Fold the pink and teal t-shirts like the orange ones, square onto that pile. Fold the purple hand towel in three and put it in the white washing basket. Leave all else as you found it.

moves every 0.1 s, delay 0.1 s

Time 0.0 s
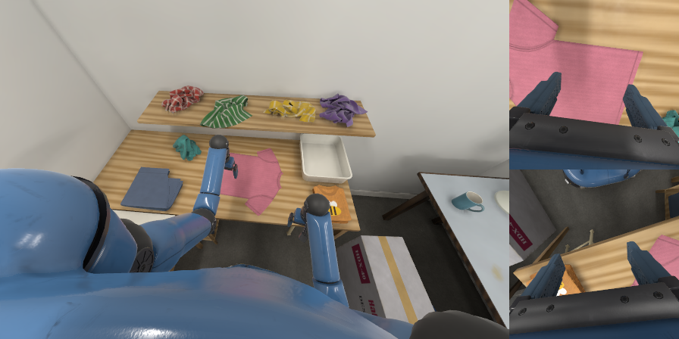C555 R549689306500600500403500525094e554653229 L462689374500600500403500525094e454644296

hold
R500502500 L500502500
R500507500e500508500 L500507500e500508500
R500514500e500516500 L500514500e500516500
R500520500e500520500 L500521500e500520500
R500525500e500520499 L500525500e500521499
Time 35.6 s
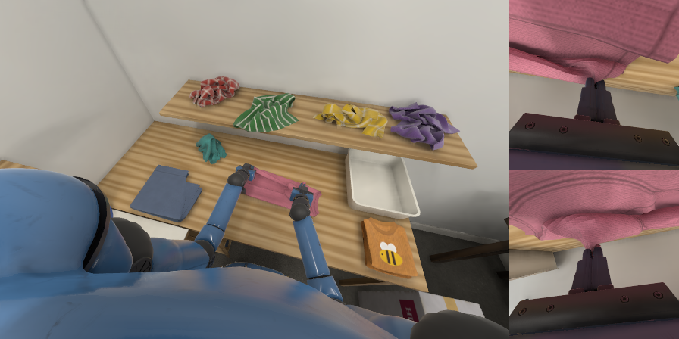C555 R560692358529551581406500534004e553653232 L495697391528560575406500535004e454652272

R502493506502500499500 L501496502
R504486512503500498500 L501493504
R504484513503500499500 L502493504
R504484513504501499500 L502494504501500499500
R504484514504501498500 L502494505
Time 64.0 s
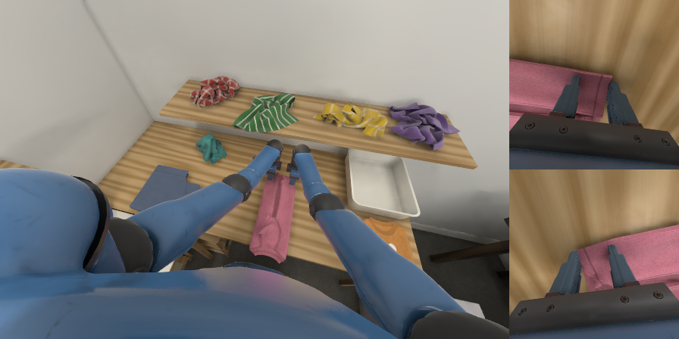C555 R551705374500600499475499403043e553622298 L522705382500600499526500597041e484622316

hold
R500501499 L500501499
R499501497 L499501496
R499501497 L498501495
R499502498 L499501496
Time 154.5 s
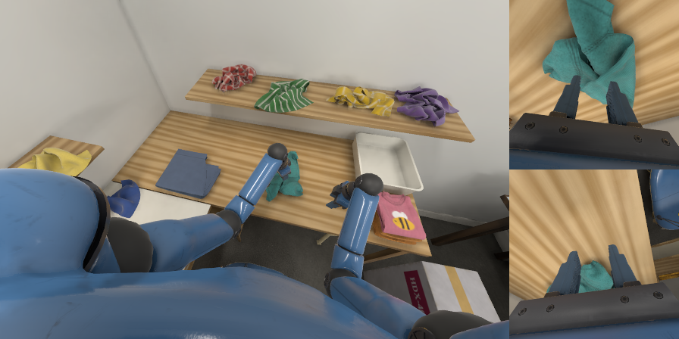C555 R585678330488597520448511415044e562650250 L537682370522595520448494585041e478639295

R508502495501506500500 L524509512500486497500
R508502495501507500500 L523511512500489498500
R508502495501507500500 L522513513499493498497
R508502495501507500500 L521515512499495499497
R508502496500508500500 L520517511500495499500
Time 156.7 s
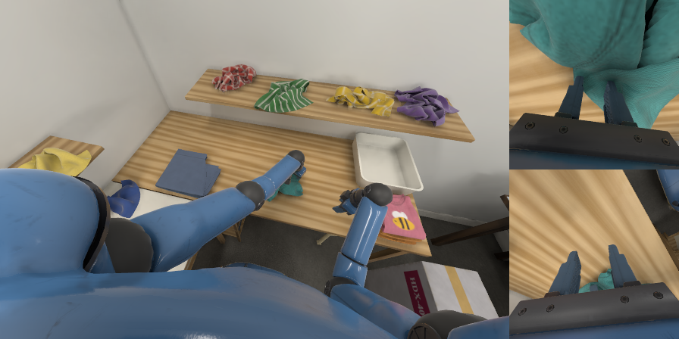C555 R592680326493597525429513430044e562651245 L556702381521595524426499567033e494621309

hold
L499500501500500500495
L498500501
L499499501500500500495
hold
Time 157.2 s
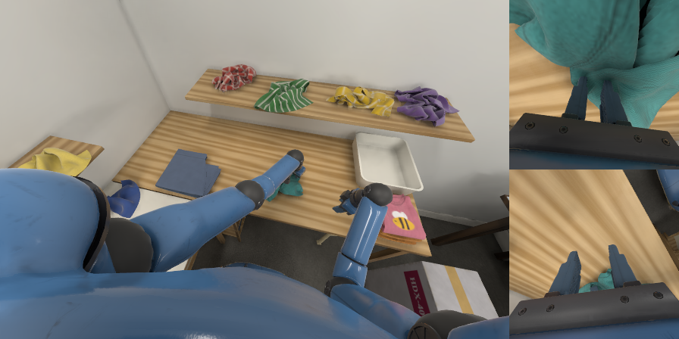C555 R592680326493597525429513430044e562651245 L556702382521595524426499567018e494621310

L500500500500500500495
hold
L500500500500500500496
hold
L500499500500500500497
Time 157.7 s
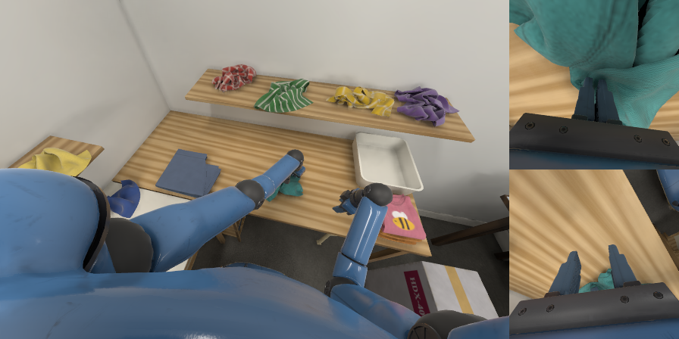C555 R592680326493597525429513430044e562651245 L556702382521595524426499567008e494621310

hold
L499500500500500499497
hold
hold
L500499500500500500505
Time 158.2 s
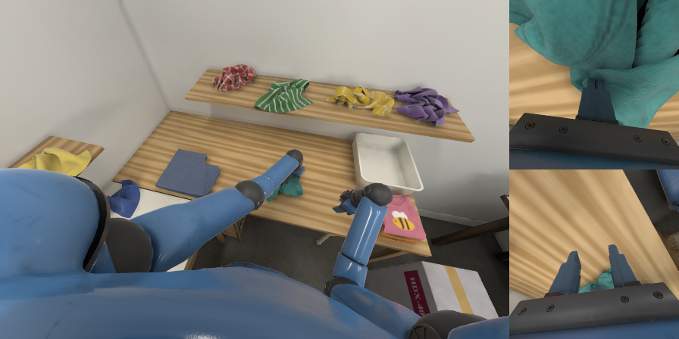C555 R592680326493597525429513430044e562651245 L555702382522594524426500567002e494621310

hold
hold
hold
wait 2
L498493500
L497486501
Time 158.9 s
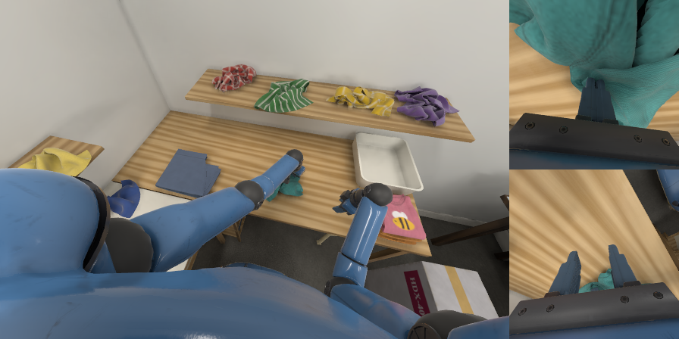C555 R592680326493597525429513430044e562651245 L555702382522595524426500567002e494621310

L495483502
L494483503500500501500
L494484503
L494484503
L493485504
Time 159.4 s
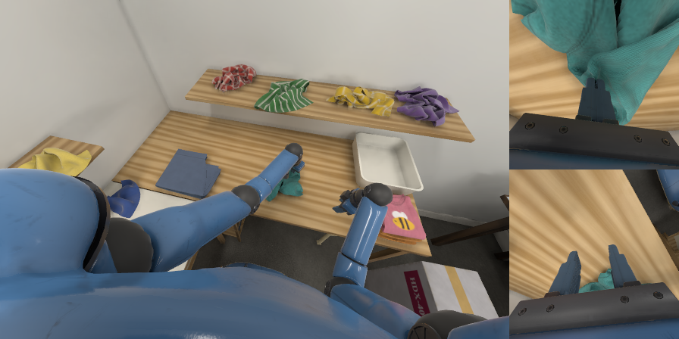C555 R592680326493597525429513430044e562651245 L552692384521595524426499567002e490626308

L492486504501500499500
L491486505
L490486506501500499500
L490485506501500499500
L489486506501500499500
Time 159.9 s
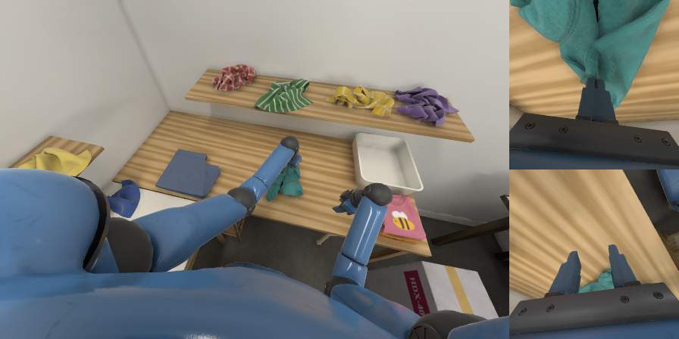C555 R592680326493597525429513430044e562651245 L548684386523594526426499567002e487628307

L488487507
L488487508501500499500
L488487508
L487488508501500499500
L492493505
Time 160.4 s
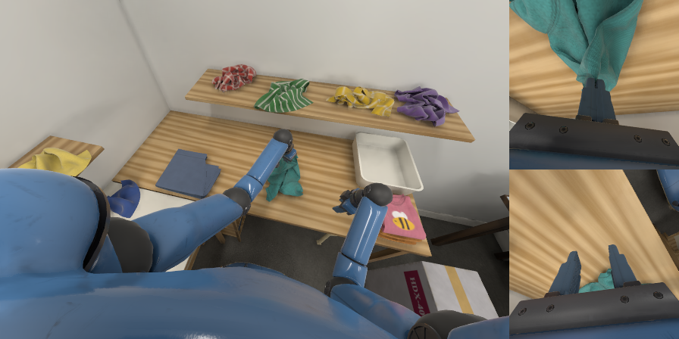C555 R592680326493597525429513430044e562651245 L541677391524593527426500567002e483629308

L497498501
hold
hold
hold
hold
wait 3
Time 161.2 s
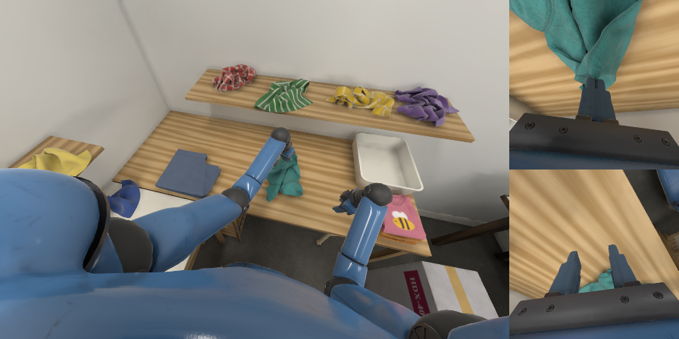C555 R592680326493597525429513430044e562651245 L540676391525593528426500567002e482630308

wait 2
L492499505501498499500
L484499511502497499500
L481500512502497498500
L482500512502496498500
L482499512502496498500
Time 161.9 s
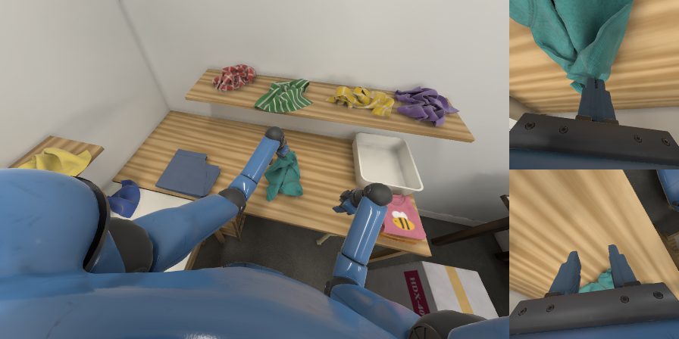C555 R592680326493597525429513430044e562651245 L533676396526592531423500564002e479631308

L482499511502496499500
L482500511502496499500
L482500511503497498500
L482500511503497498500
L482500511502496498500
